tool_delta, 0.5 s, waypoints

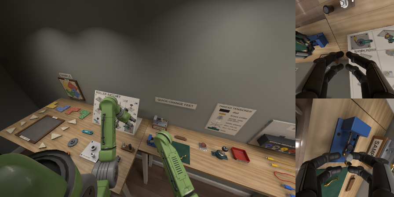R 91 679 398, 6 88 47, -6 -47 88, 17, tips 18 -16 131, 18 16 131, -18 14 130, -18 -14 130. L -118 550 469, 33 90 29, -81 11 58, 4, tips 18 10 147, 18 -10 146, -18 -10 146, -18 10 146. Base. Camera 712, 0 59 81, 100 0 0

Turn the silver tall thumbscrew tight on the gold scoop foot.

R490497495500500500499t500499500i500499500m500502501r500500500 L500500500500500500499t500499500i500500500m500501500r500500500 B500500500
